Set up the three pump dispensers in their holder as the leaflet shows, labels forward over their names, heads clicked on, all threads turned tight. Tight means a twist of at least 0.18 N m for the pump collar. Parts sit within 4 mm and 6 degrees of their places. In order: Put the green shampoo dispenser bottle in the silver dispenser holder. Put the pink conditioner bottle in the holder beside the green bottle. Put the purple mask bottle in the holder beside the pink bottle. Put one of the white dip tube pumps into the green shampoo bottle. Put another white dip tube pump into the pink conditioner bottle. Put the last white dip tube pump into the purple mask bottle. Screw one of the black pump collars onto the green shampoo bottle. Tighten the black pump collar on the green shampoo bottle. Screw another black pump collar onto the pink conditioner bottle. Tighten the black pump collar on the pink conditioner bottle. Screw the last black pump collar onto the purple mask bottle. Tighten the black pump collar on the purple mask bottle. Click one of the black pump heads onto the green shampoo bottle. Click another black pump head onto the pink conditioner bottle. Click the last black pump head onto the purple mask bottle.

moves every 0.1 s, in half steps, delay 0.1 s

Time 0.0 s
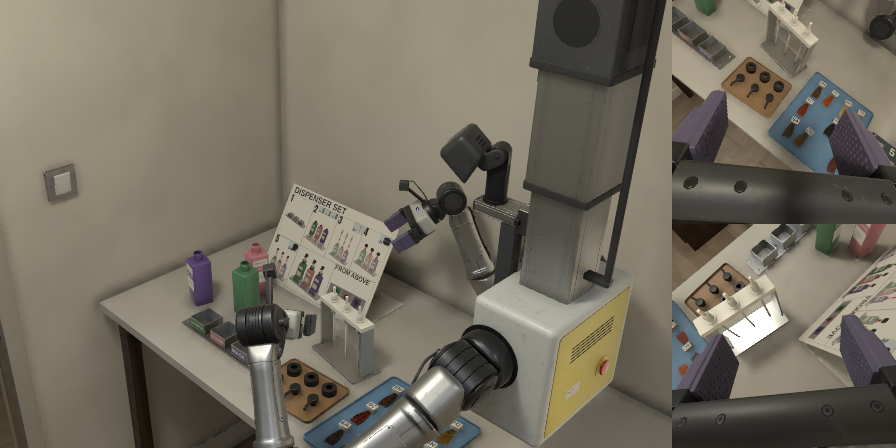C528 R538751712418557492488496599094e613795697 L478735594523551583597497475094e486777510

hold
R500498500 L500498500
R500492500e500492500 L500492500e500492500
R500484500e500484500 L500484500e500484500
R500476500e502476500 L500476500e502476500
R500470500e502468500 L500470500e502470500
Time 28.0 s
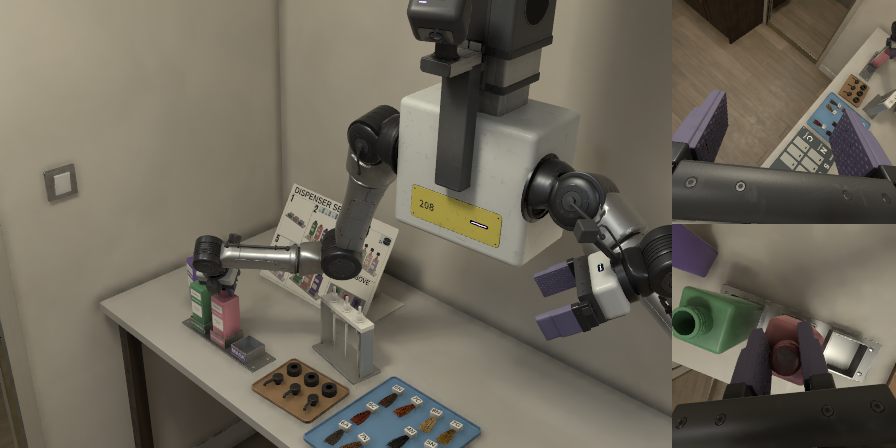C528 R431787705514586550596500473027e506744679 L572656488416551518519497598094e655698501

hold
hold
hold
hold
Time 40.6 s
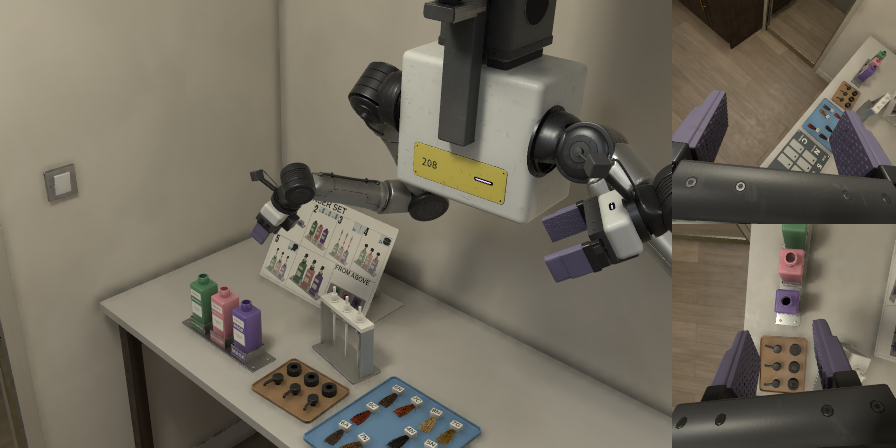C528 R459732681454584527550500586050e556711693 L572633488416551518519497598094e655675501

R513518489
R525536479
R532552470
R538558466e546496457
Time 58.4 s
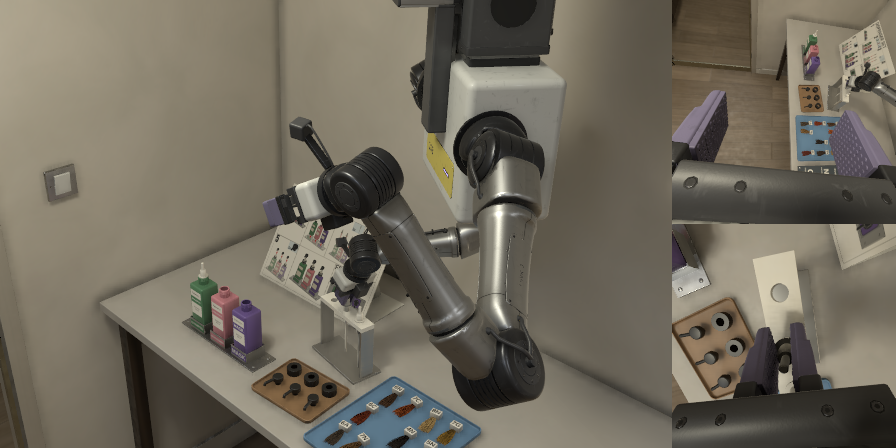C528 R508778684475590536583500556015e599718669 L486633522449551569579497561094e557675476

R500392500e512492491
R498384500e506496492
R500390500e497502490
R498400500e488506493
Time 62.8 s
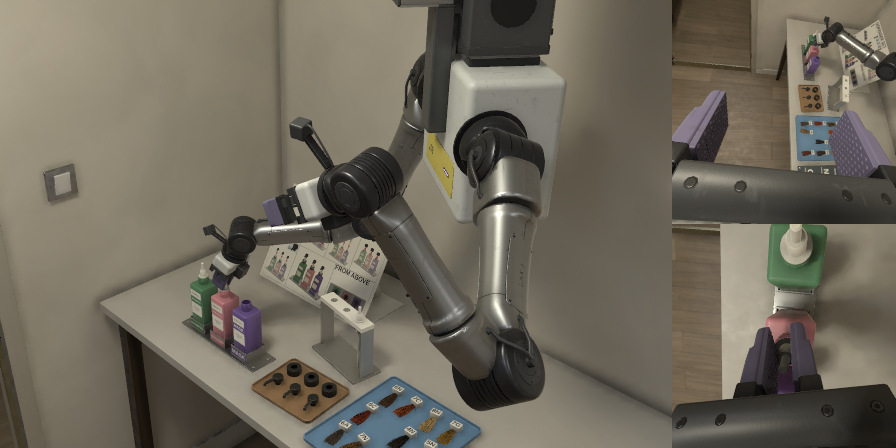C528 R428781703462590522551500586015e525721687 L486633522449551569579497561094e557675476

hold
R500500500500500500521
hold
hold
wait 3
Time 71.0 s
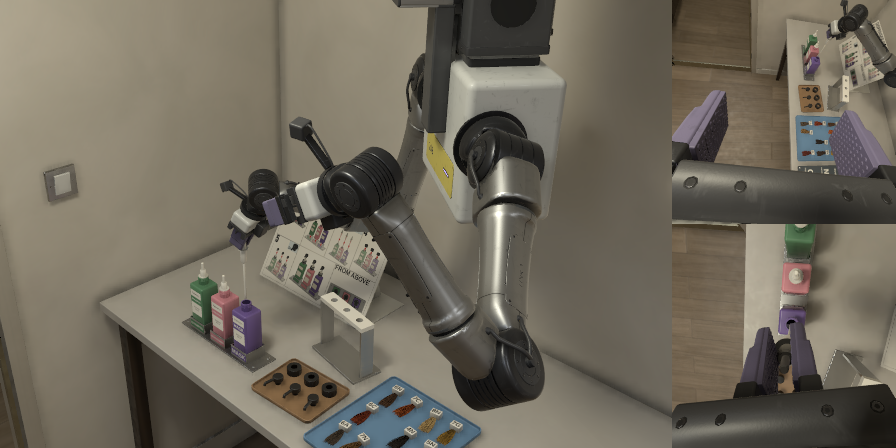C528 R443744688462590524552499586015e538725691 L486633522449551569579497561094e557675476

R502550500
R500560500
R500566500e512502491
R500568500e509502487
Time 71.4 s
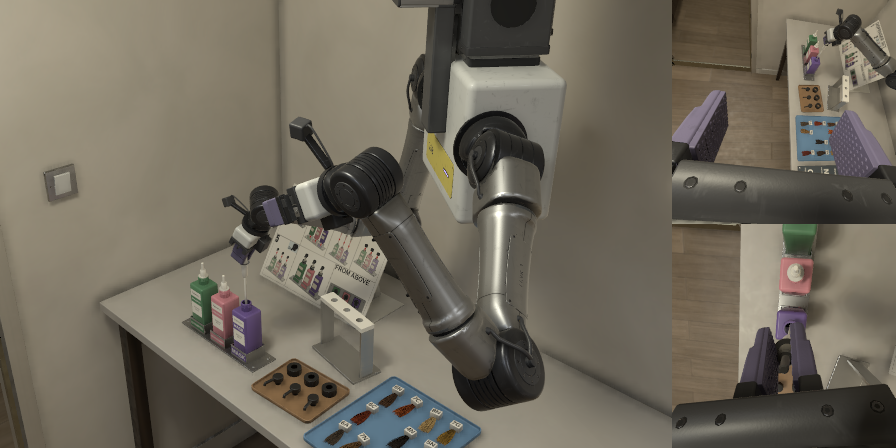C528 R443757688462589524552499586015e541725690 L486633522449551569579497561094e557675476

R500566498
R502556500
R502544500
R500538500
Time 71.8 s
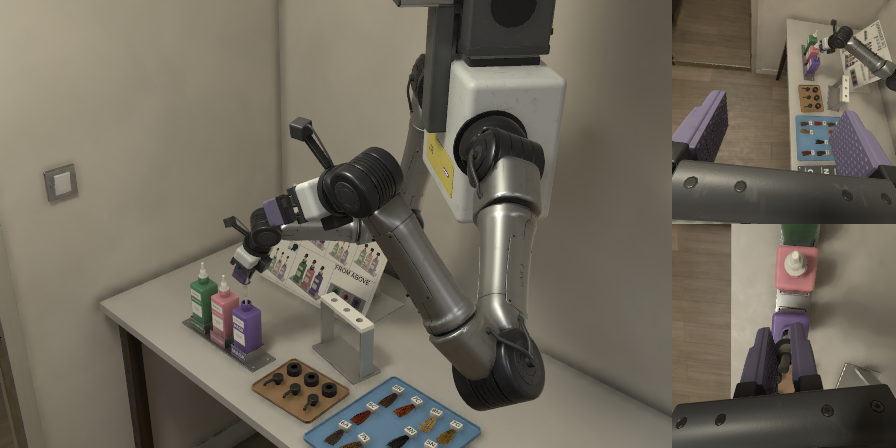C528 R444769688462589524552499586015e542725689 L486633522449551569579497561094e557675476

R500536500
R500534500
R500532500
R500528500
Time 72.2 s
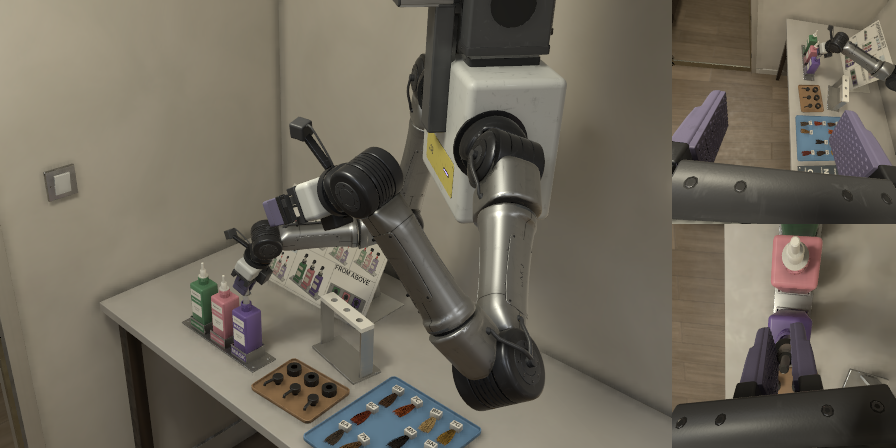C528 R443777688462589524552499586015e541725689 L486633522449551569579497561094e557675476

R500526500e497502490
R500518500
R500510498
R500504500
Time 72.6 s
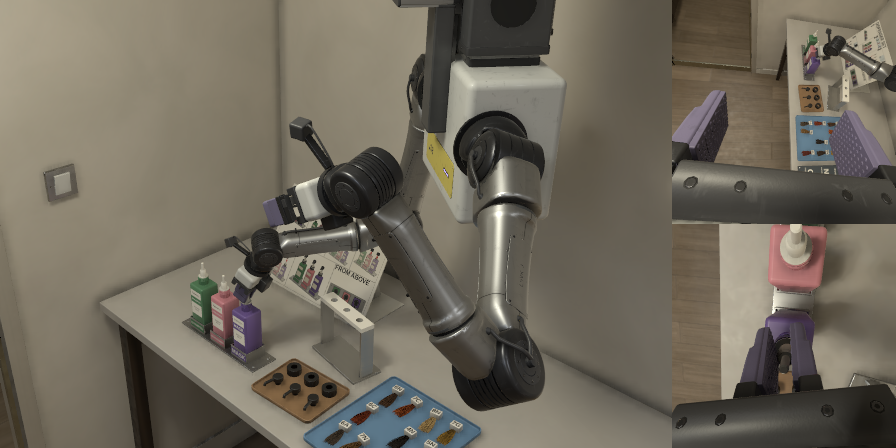C528 R444781688462589524552499586015e541725687 L486633522449551569579497561094e557675476

hold
hold
R500500500500500500521
hold
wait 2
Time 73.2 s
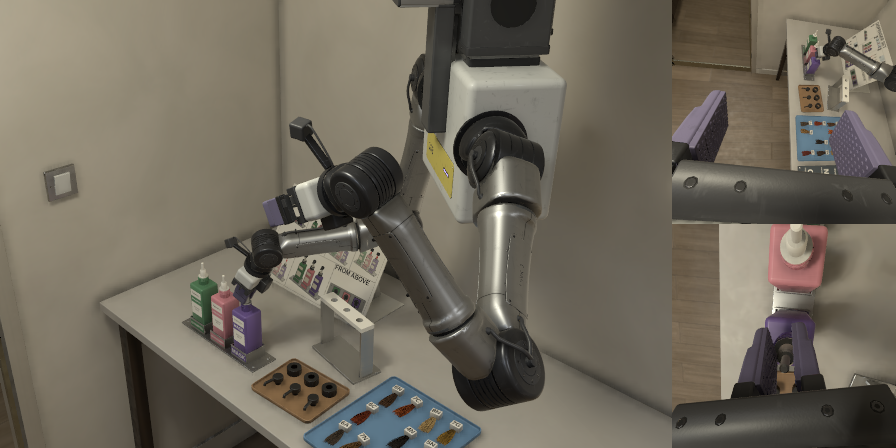C528 R444782688462589524552499586022e541725687 L486633522449551569579497561094e557675476

hold
hold
R500492502
R500480502
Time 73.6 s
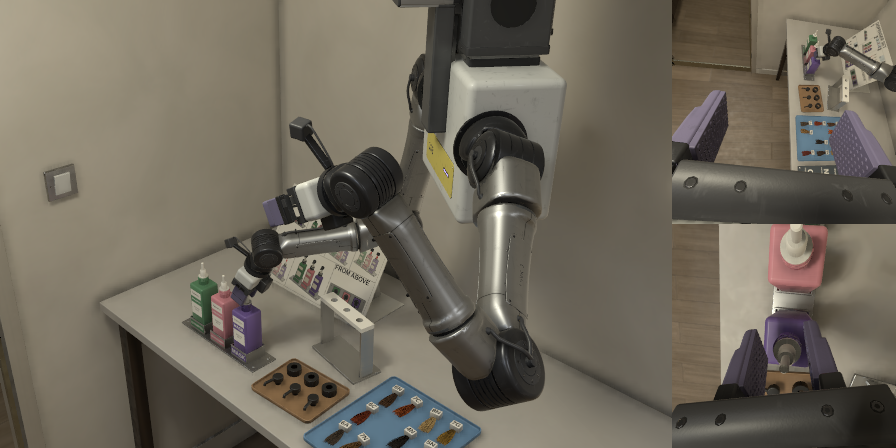C528 R443781688462589524552499586036e541725687 L486633522449551569579497561094e557675476

R502458500
R508434498
R524418497e524502507
R544416496e540504506
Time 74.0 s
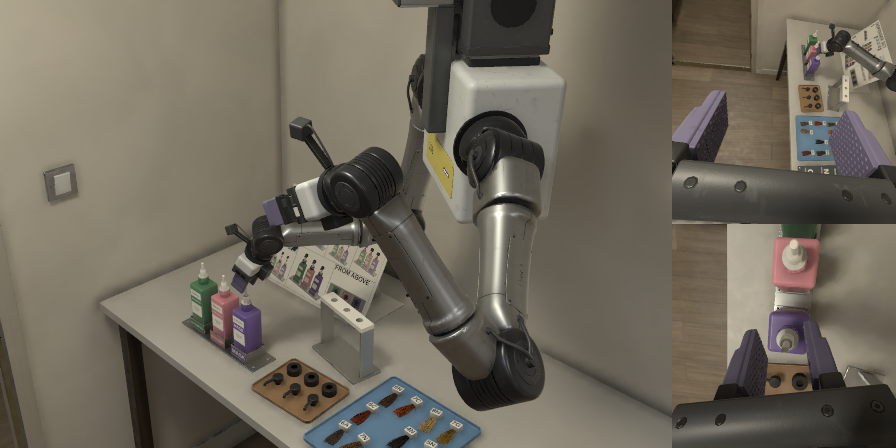C528 R446767687462589524552499586036e544726689 L486633522449551569579497561094e557675476

R558424495e548504507
R564430494e550504507
R554442495e540502506
R536460496e524500503
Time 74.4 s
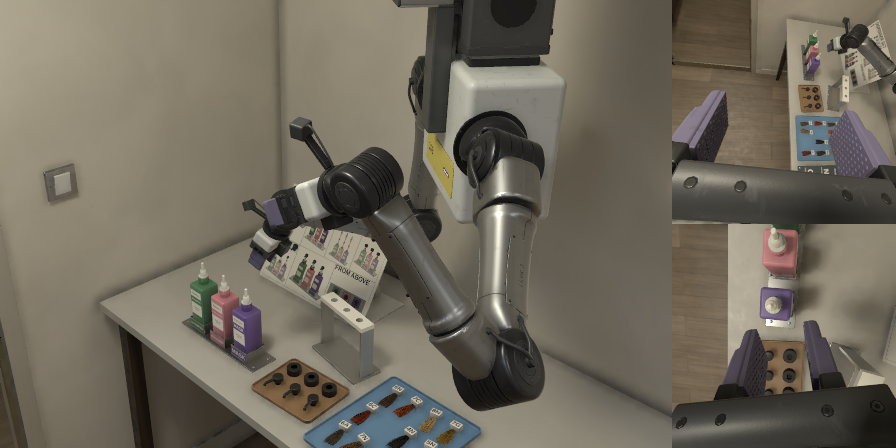C528 R457753686462589523552500586036e553726691 L486633522449551569579497561094e557675476

R518478499
hold
hold
hold
hold
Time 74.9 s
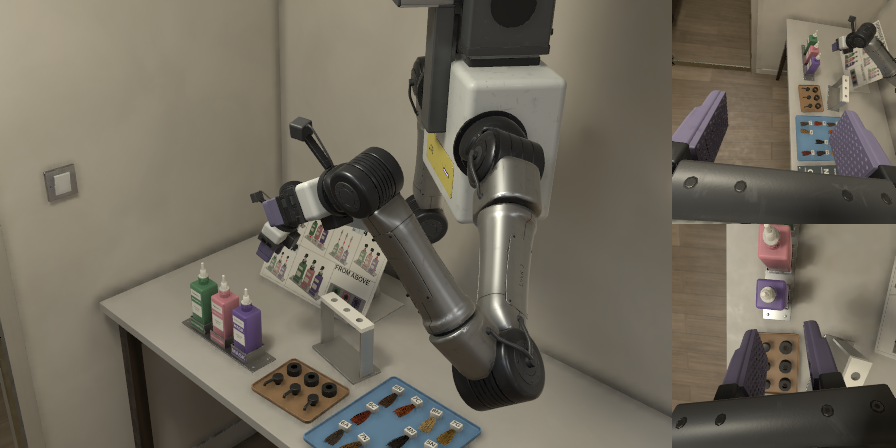C528 R461749686462589524552499586036e556726691 L486633522449551569579497561094e557675476

B501498505
B505494519
B509488537
B512483550
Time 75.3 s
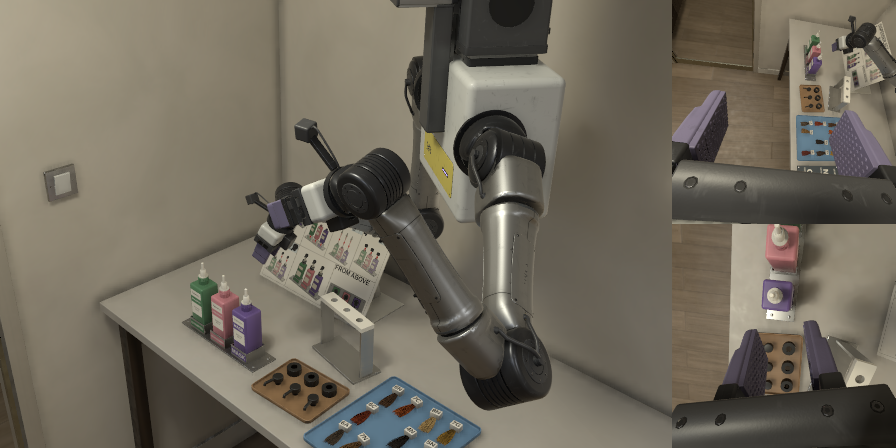C528 R457749683461589522548499588036e554726692 L489633520446551567577497564094e560675477

B513481554
B510483549
B507488535
B503495516
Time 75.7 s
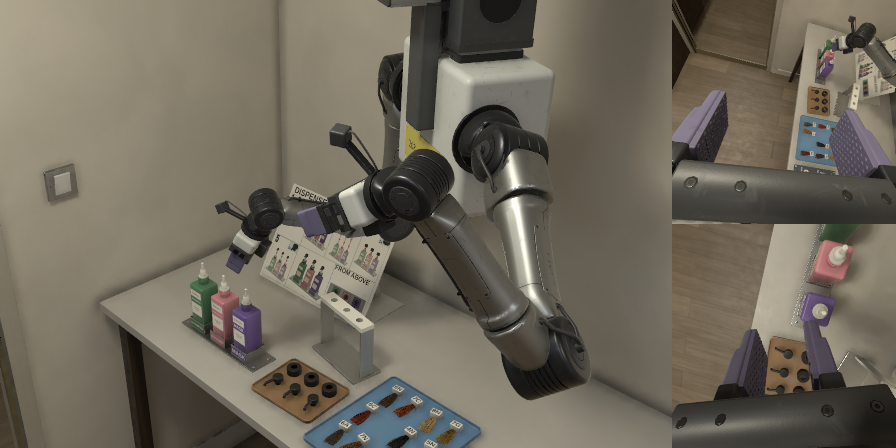C528 R442749672458589516534499594036e536726694 L499633515436551558566497575094e576675483

hold
hold
hold
hold
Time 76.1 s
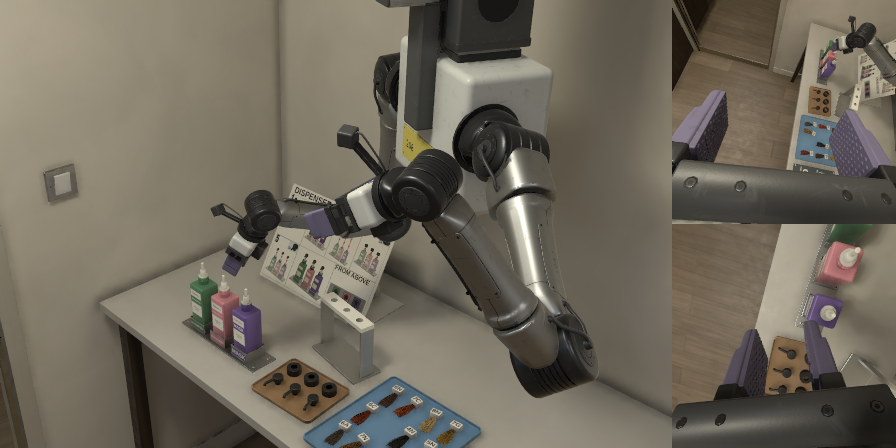C528 R441749670458589515533499594036e534726695 L500633514436551557565497576094e579675485

hold
R508506498498492496510
R518516493498484492500
R537538488497474488500
R555562481497466484500
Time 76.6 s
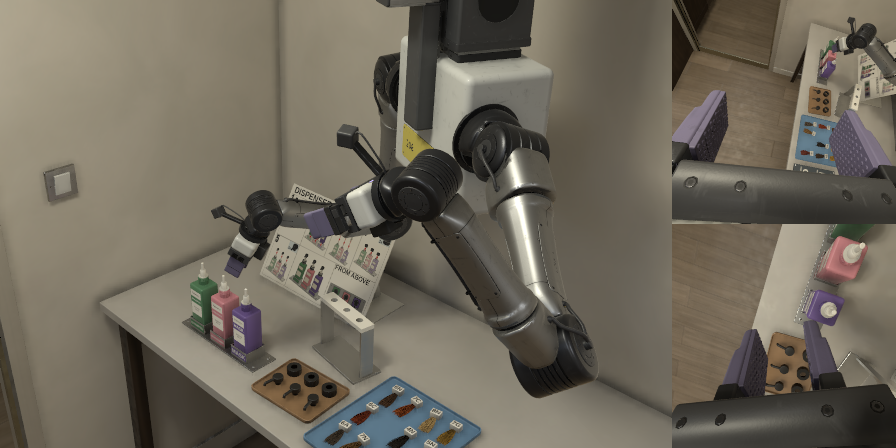C528 R444752669460591511525499597036e536726698 L500633514436551557565497576094e579675485

R569582480497464480500e542494528
R573590478497464480500e536492530
R575594476499464482500e515486549
R573594480501462482500e493482560
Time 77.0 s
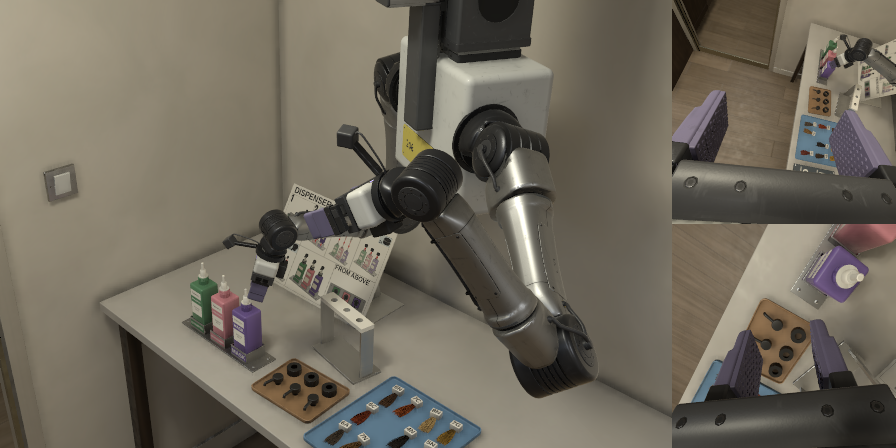C528 R457767665471596501501500600046e542725703 L500633514436551557565497576094e579675485

R571596482503464482500e487484547
R571598480503466482500e478488531
R571598480503466482500e463492524
R565598484505466484500e457496512
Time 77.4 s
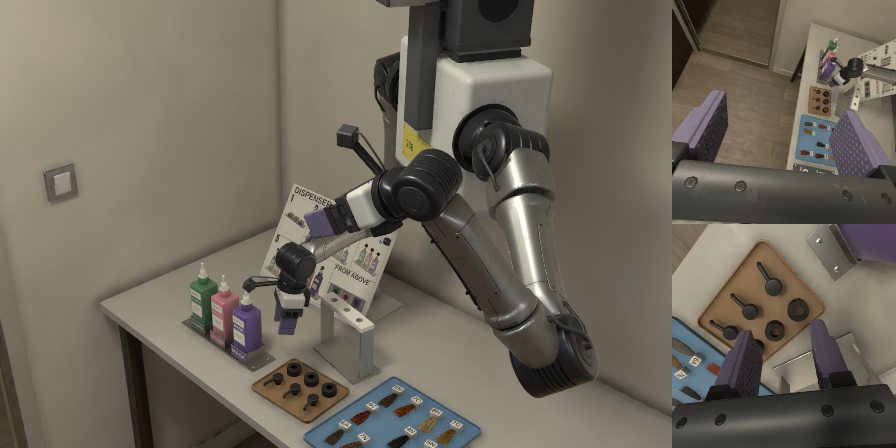C528 R473789660485599497474499596046e540721713 L500633514436551557565497576094e579675485

R557592487505468484500e454500499
R545582487505472486500e455502486
R526560495503478490500e459502486
R514536497502486494500e465498492
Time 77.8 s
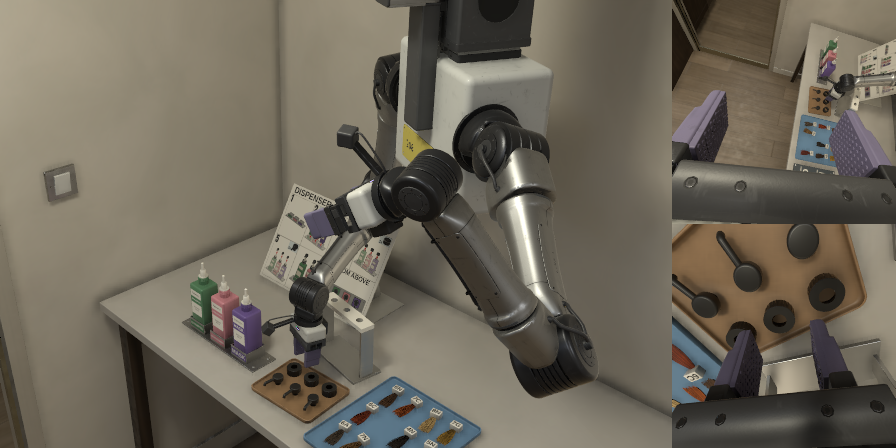C528 R487811657498600499449500586046e528721712 L500633514436551557565497576094e579675485

R504516502502494498500e480498497
R500504500e492500498
hold
hold
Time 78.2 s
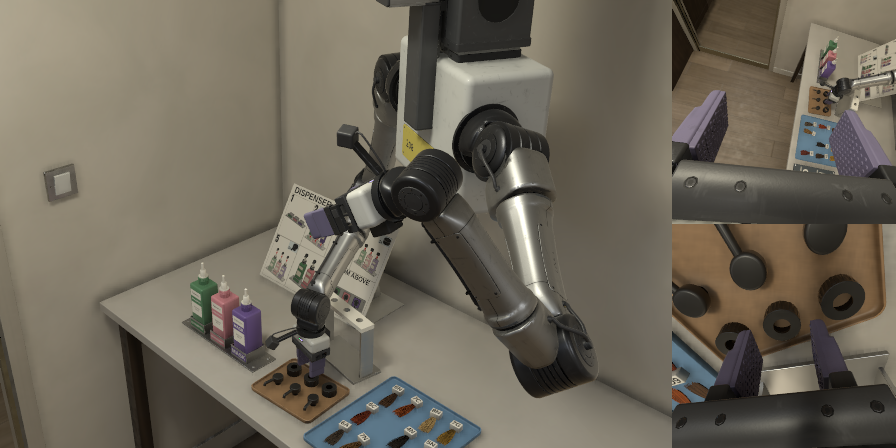C528 R488815657500600500445500584046e525721712 L500633514436551557565497576094e579675485

R502510500
R502522500
R502534498
R500540498
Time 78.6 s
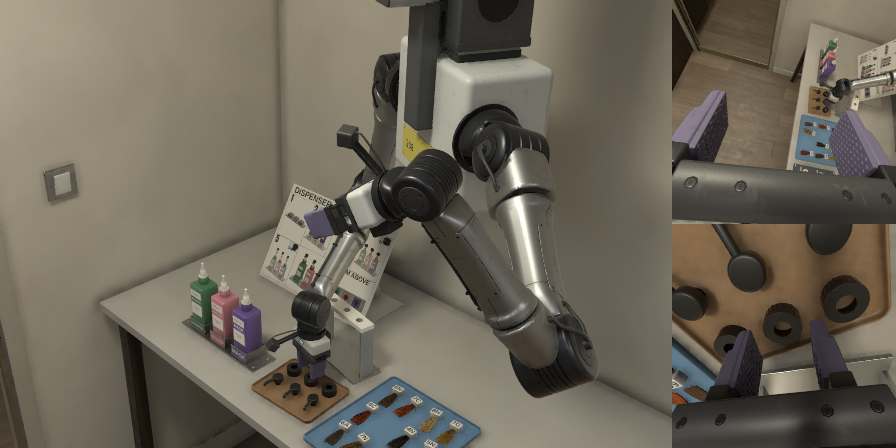C528 R488818657500600500446500584046e525722709 L500633514436551557565497576094e579675485

R502532498
R502522500
hold
hold
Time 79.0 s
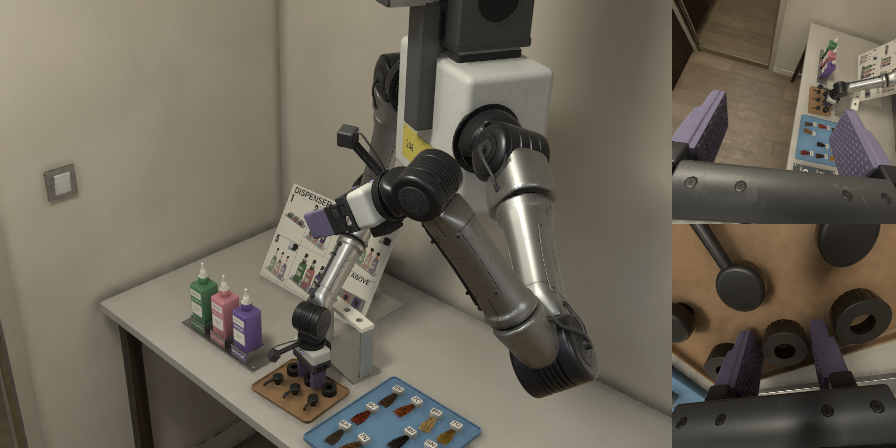C528 R488824657500600500445500584046e524723705 L500633514436551557565497576094e579675485

hold
hold
R500500500500500500487
hold
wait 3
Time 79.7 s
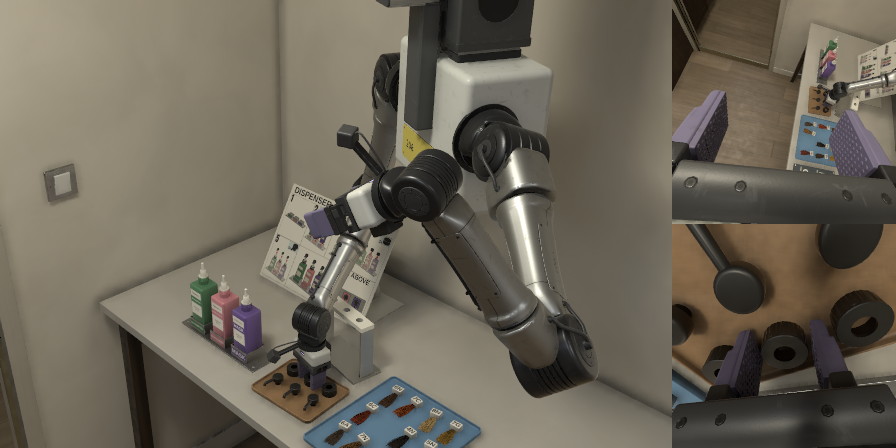C528 R488824657500600500445500584041e524723705 L500633514436551557565497576094e579675485

hold
R500498500
R500486500
R500470502
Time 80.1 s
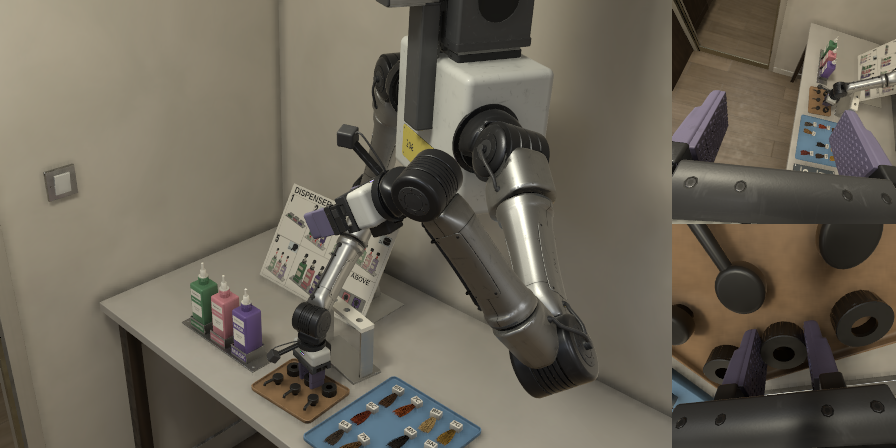C528 R488823656500600500446500584037e524723706 L500633514436551557565497576094e579675485

R500448502
R500430506500504498500e515486545
R499418520500512498500
R496412536500518500500
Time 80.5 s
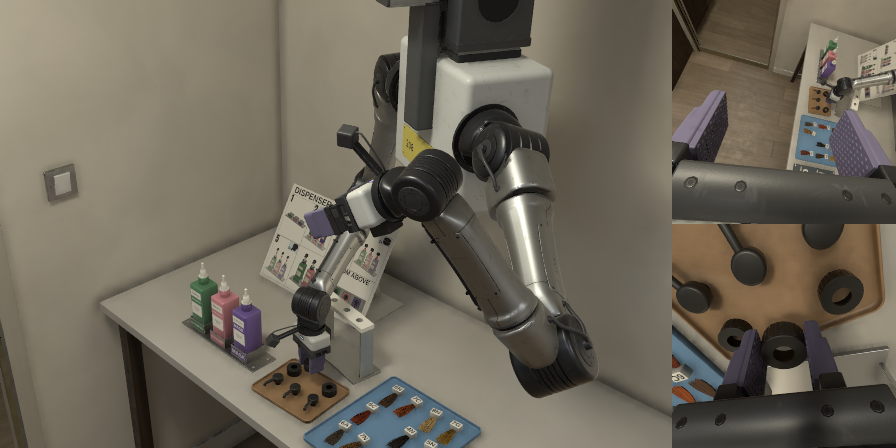C528 R488811657500600500448501585037e526721713 L500633514436551557565497576094e579675485

R481410553500524500500
R465412562500530500500e502464566
R450420567500534500500e497466556
R440426569500534500500e489466551
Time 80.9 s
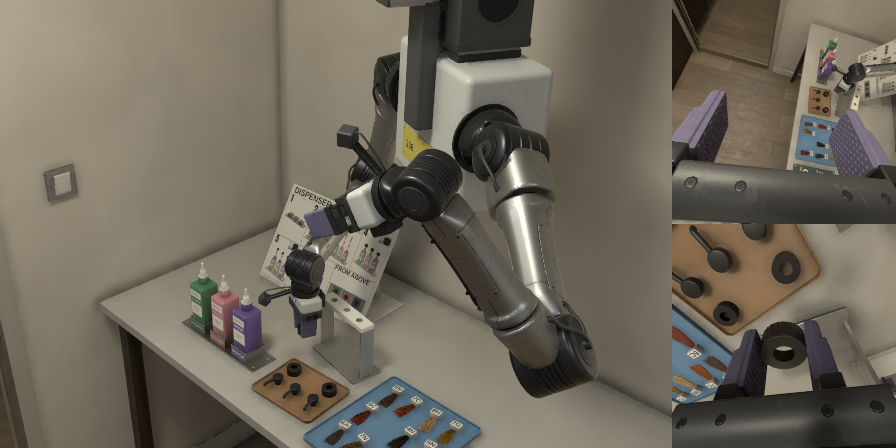C528 R481789671500600500469500595037e527712731 L500633514436551557565497576094e579675485

R432434574500534500500e481466545
R426440574502536498500e478468537
R424446572500538498500
R420450571500538500500
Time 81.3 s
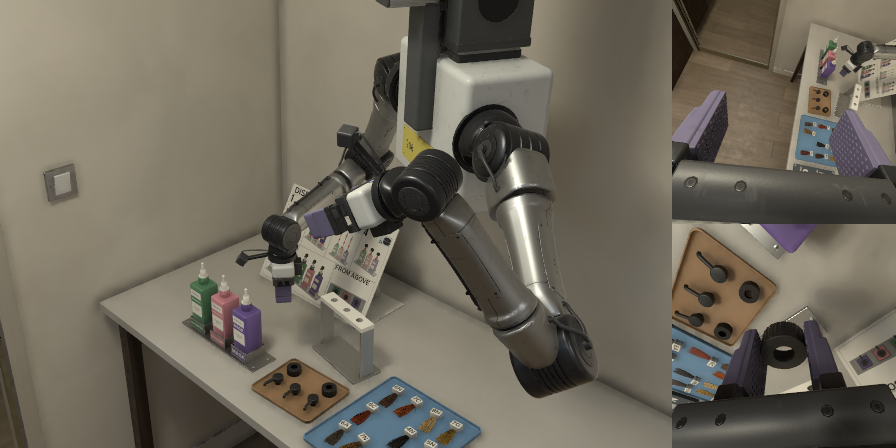C528 R465776687501600499496501600037e523705740 L500633514436551557565497576094e579675485

R416458571502536500500
R412462571500536502500e466486506
R410466569500538502500e466492498
R410472569500540500500e457494490
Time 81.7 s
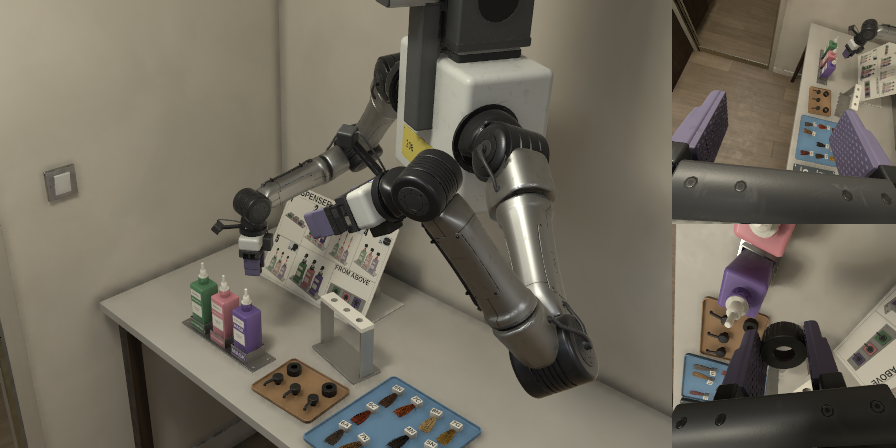C528 R449768701500600499520501598037e517701742 L500633514436551557565497576094e579675485

R403480564500540500500
R401488562502542500500
R403504552502542500500
R410520537502540502500
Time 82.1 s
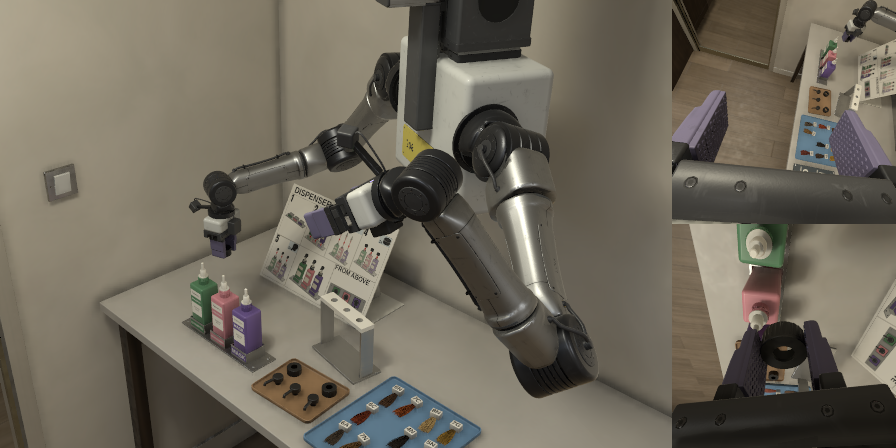C528 R427764715501600499550500587037e506700738 L500633514436551557565497576094e579675485

R433534516502532502500
R456544498502520502500
R480552493502510502500
R494552496
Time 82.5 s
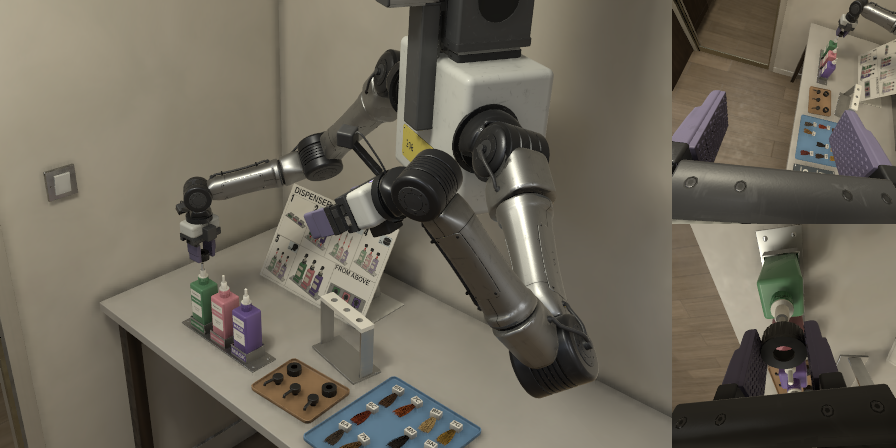C528 R414772718500600500567500574037e493702727 L500633514436551557565497576094e579675485

R502546500500500500500
R502534500
R500520498
hold
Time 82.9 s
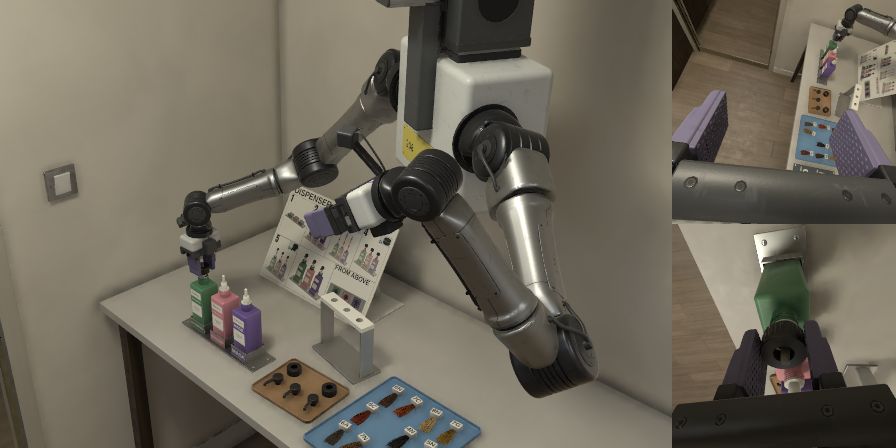C528 R414781718500600500568500574037e489703720 L500633514436551557565497576094e579675485

hold
hold
R502502500
R504504500
R504508500
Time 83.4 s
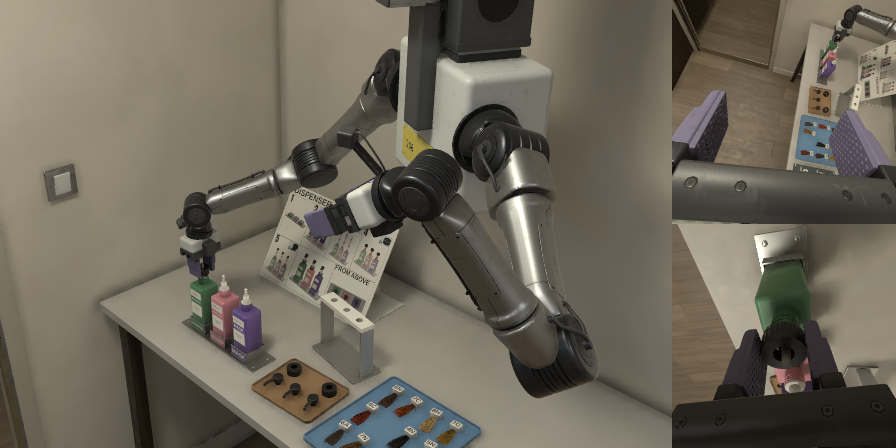C528 R414782718500600500567500574037e489703720 L500633514436551557565497576094e579675485

R502510500
R498512500
R498512500
R500512500
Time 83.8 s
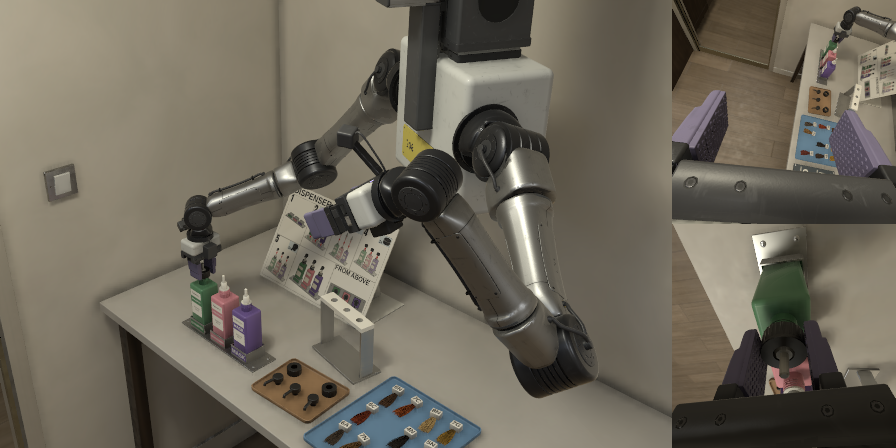C528 R414784718500600500568500574037e489704719 L500633514436551557565497576094e579675485

R500512500
R500508500
hold
hold
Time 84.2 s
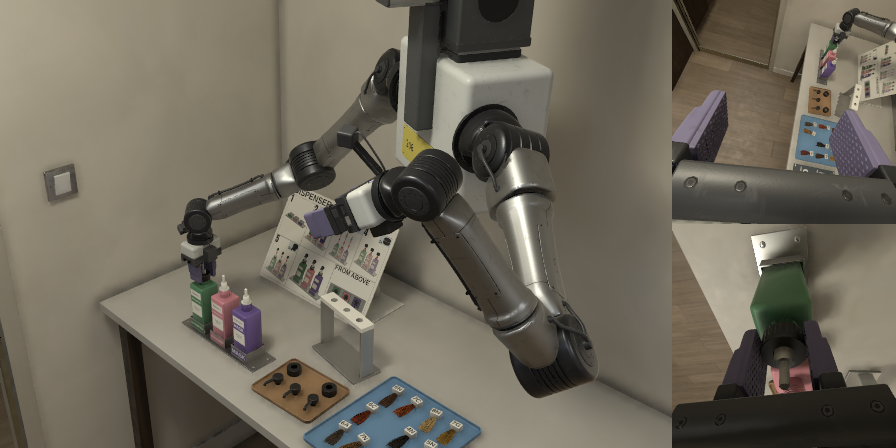C528 R414786718500600500567500574037e488704718 L500633514436551557565497576094e579675485

hold
hold
R500502500502524500500
R500502500502552500500
R500502500500580500500
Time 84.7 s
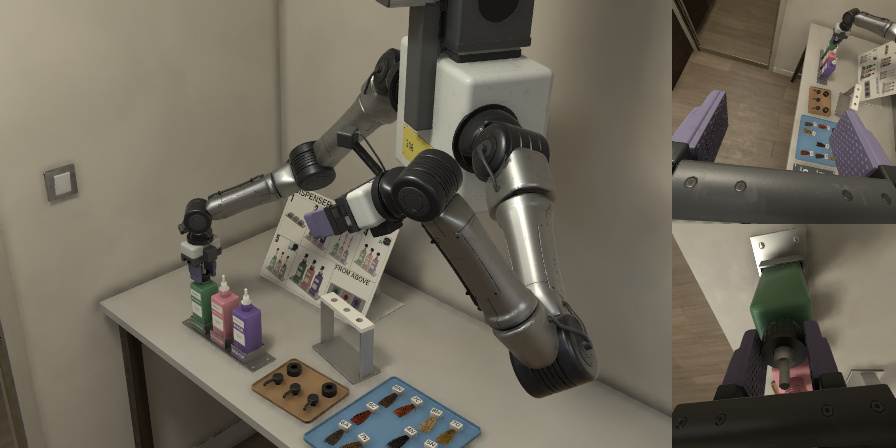C528 R414786718500600500573500569037e488704717 L500633514436551557565497576094e579675485

R500502500500602500500
R500502500500612500500
R500502500500614500500
R500502500500612500500
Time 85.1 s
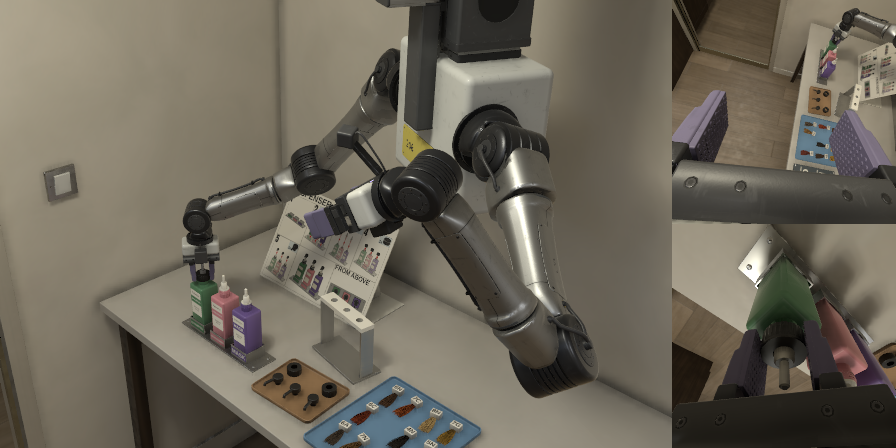C528 R414786718500600500600500494037e489706714 L500633514436551557565497576094e579675485

R500502498500612500500e505514474
R500502498500614500500
R500502498500612500500
R500502500500612500500
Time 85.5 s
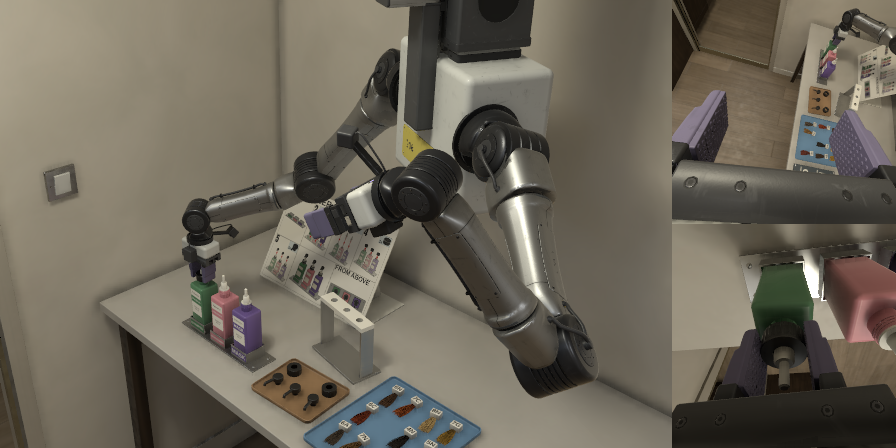C528 R414786718500600500560500420037e489709709 L500633514436551557565497576094e579675485

R500502498500612500500
R500502498500612500500
R500502498500612500500
R500502498500614500500
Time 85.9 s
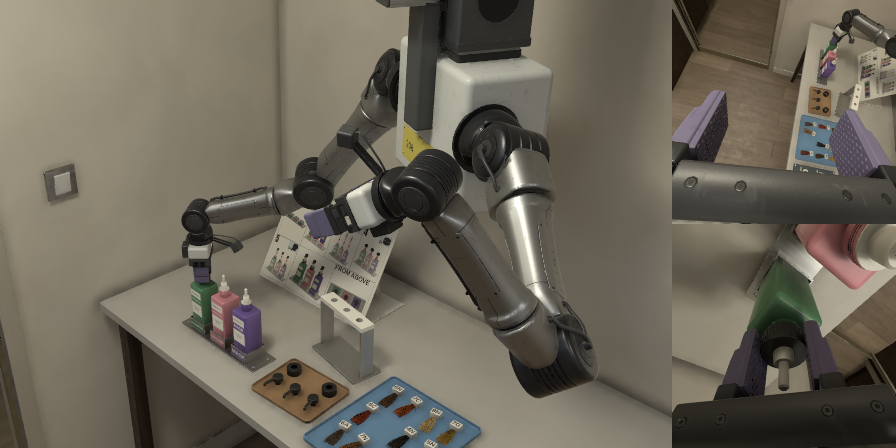C528 R414786718500600500480500402037e489711704 L500633514436551557565497576094e579675485

R500502498500614500500
R500502498500612500500
R502502498500612502500
R502502498500612502500
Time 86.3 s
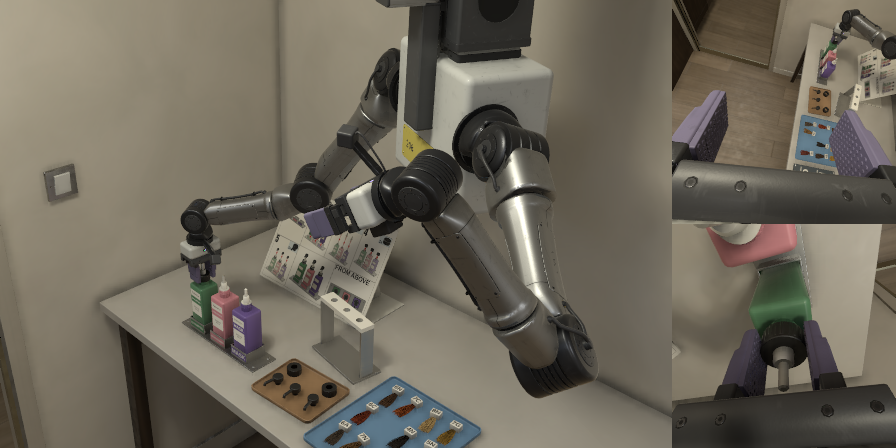C528 R414786718500600500418500442037e488711699 L500633514436551557565497576094e579675485

R500502500498612500500
R500502498498612500500
R500502498500612500500
R500502498500612500500
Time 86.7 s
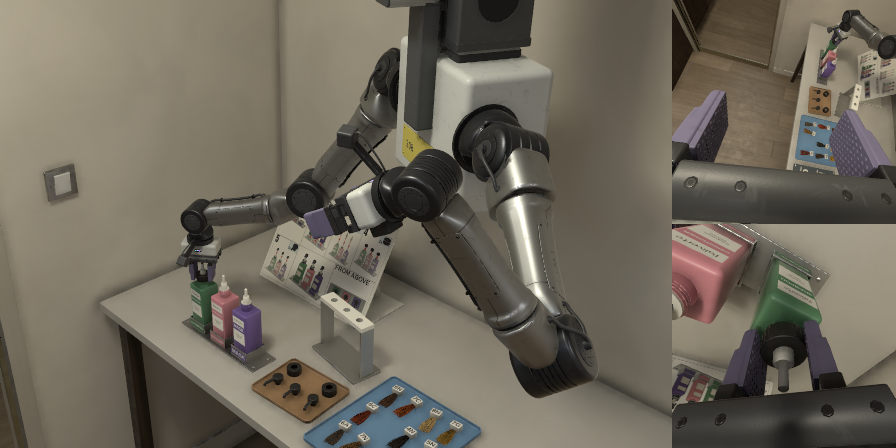C528 R414786718500600500406500534037e487712692 L500633514436551557565497576094e579675485

R500502498500612500500
R500502498500612502500
R500502498500610502500
R500502498500590500500
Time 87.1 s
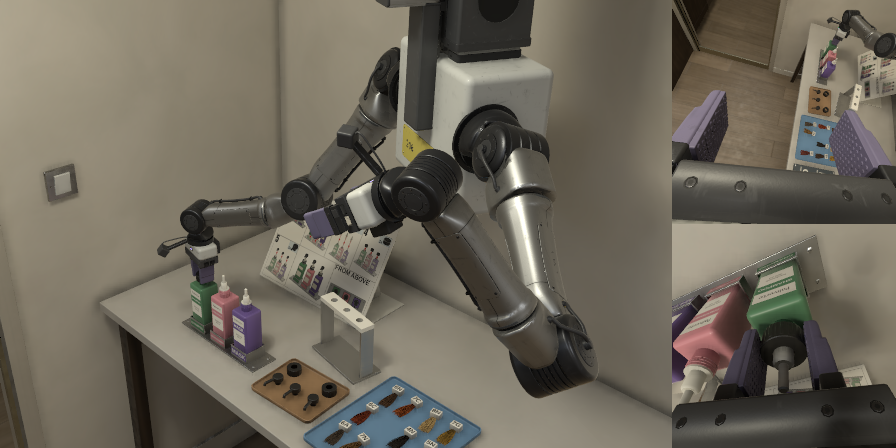C528 R414786718500600500455500589037e485711688 L500633514436551557565497576094e579675485

R500502498500564500500
R500502500500534500500
hold
hold
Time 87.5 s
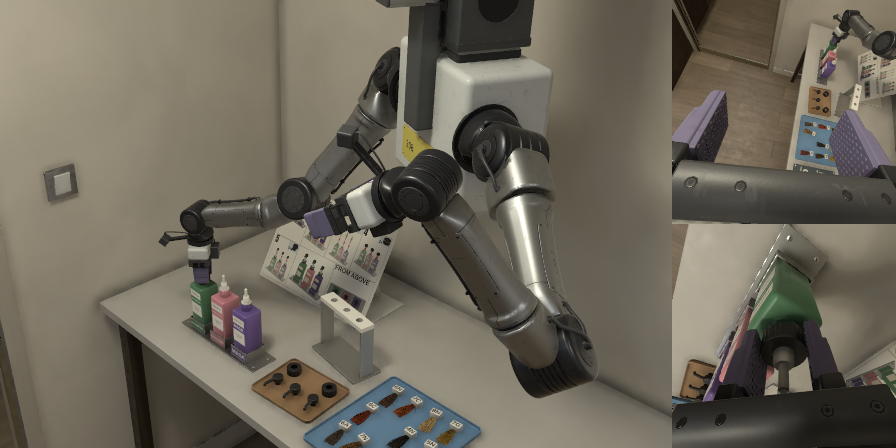C528 R414786718500600501504499600037e483710686 L500633514436551557565497576094e579675485

R500502498500500500510
R500502498500500500509
hold
hold
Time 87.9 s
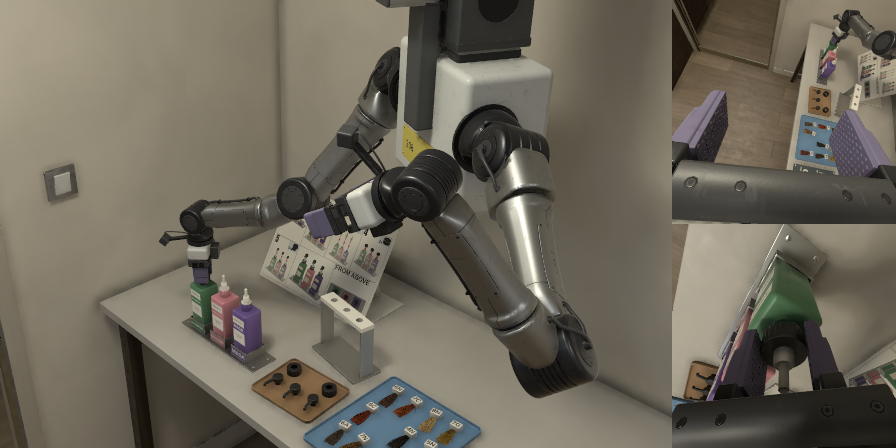C528 R414787717500600501505499600045e483710685 L500633514436551557565497576094e579675485

R498498504500496500500
R498498502500476500500
R500500500500452500500
R500500500498424500500
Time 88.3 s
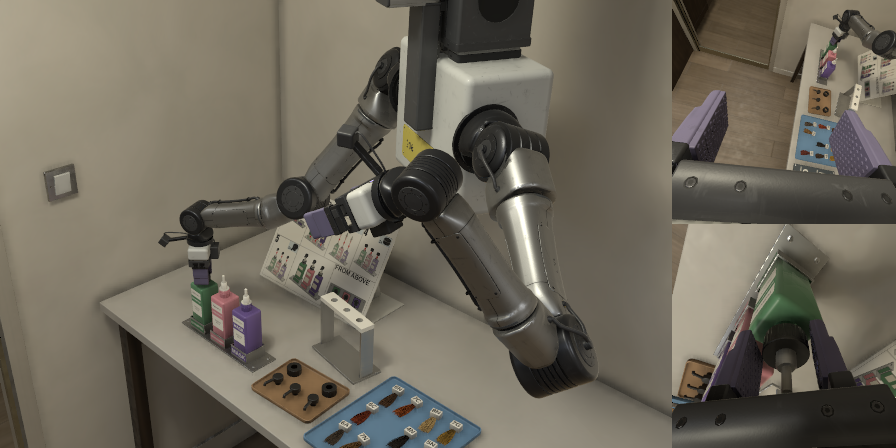C528 R414787718500600501497499600046e483710686 L500633514436551557565497576094e579675485

R500500502498404500500
R500500502500394500500
R502500500500392500500
R500500498500392500500
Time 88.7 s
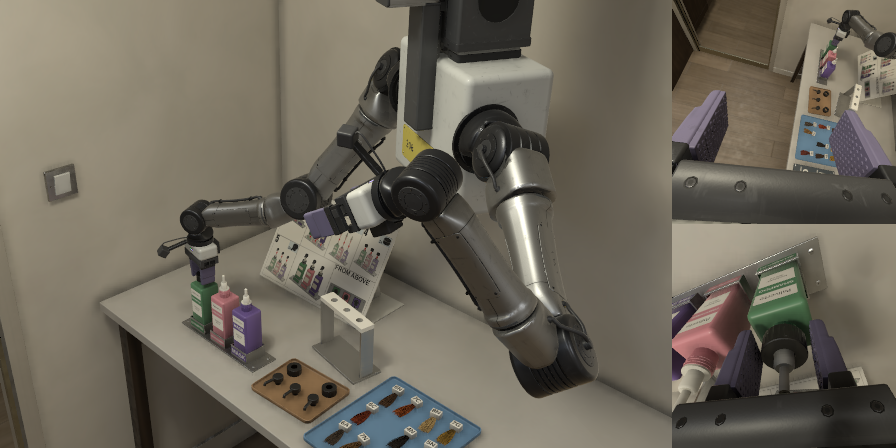C528 R414787718500600500435500576046e485711690 L500633514436551557565497576094e578675484

R500500500500392500500
R500500500498392500500
R500500502498390500500
R500500502500390500500
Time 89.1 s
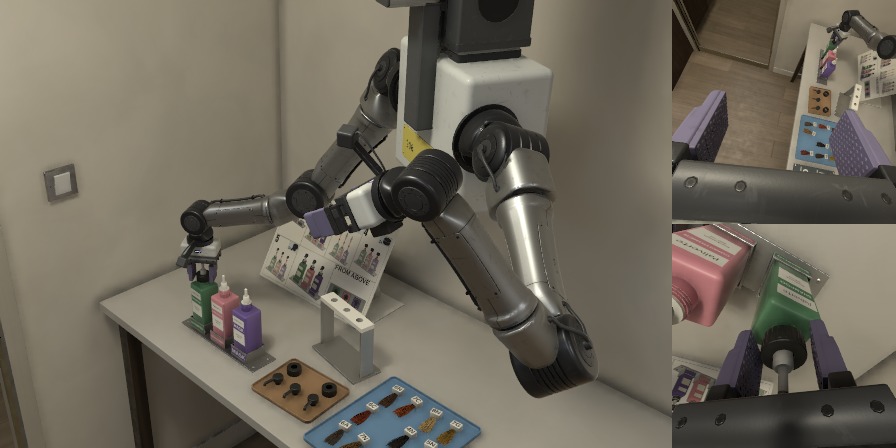C528 R414787717500600500400500504046e487712695 L500633514436551557565497576094e579675485

R500500500500392500500
R502502498500392500500
R500500500500394500500
R500500500500392500500
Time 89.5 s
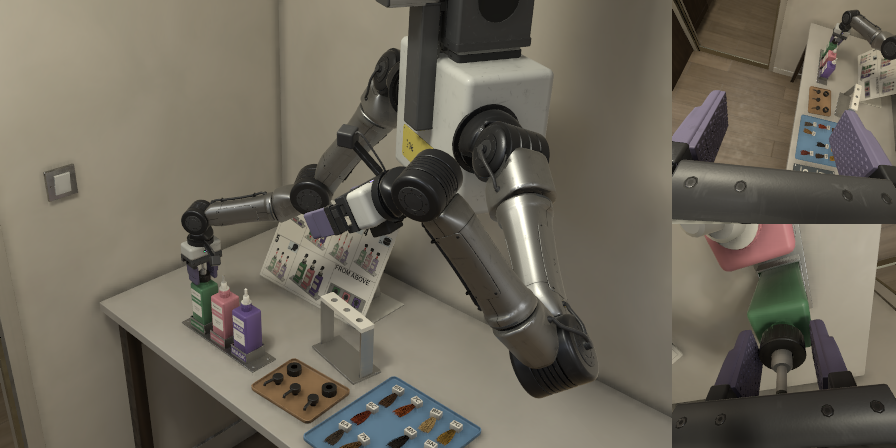C528 R414787718500600500430500428046e489712700 L500633514436551557565497576094e579675485

R500500502500392498500
R500500500500392498500
R498498500498396500500
R500500500498416500500
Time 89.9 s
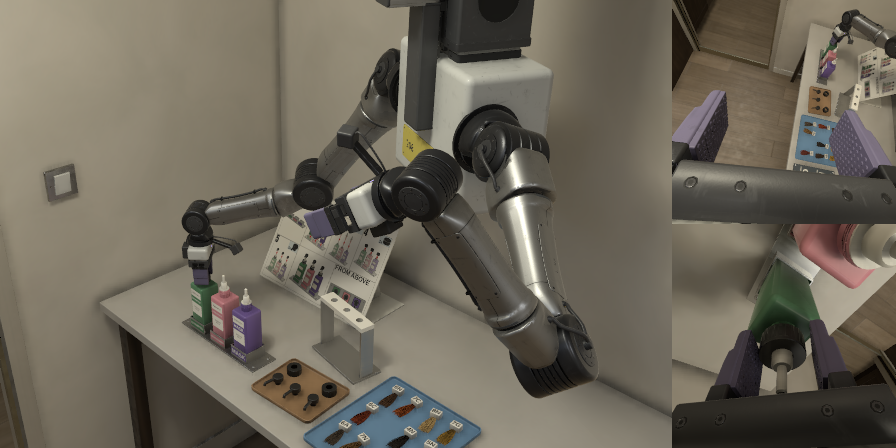C528 R414787718500600500515500401046e489710706 L500633514436551557565497576094e579675485

R500500500500440500500
R500500498500468500500
R500500500500490500500
R500500502
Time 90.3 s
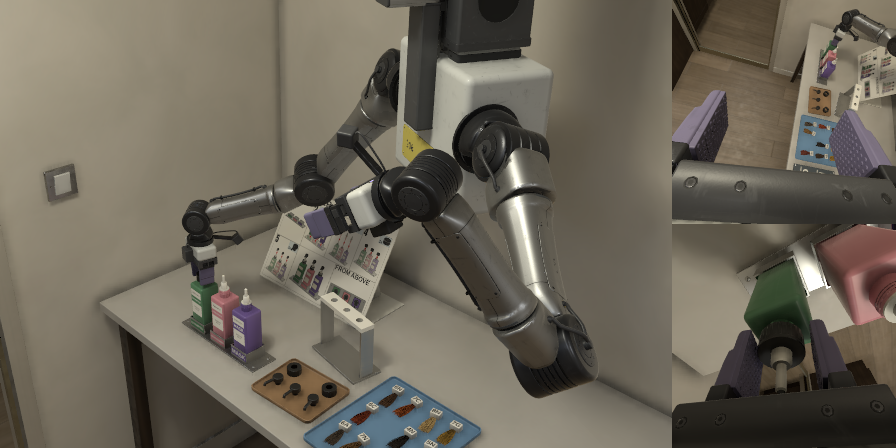C528 R414787717500600500551500414046e489709708 L500633514436551557565497576094e579675485

hold
R500500500500500500488
hold
hold
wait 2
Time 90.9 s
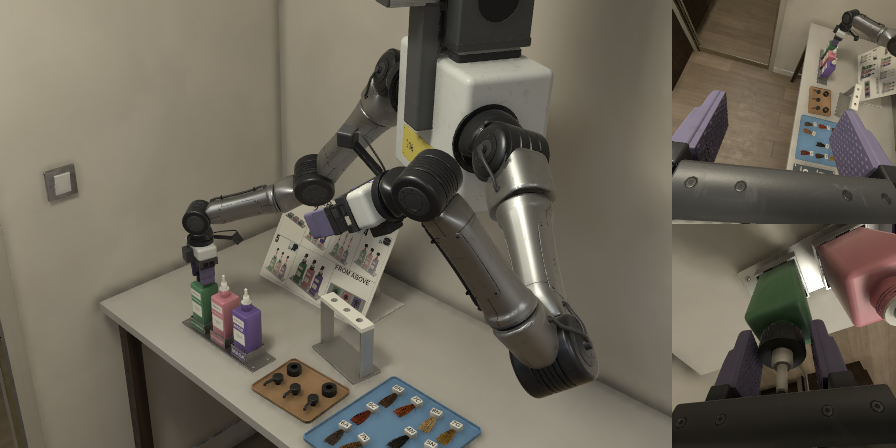C528 R414787718500600500551500414042e489709708 L500633514436551557565497576094e579675485

hold
R500500500500504500500
R500500500500524500496
R500500500500548500500
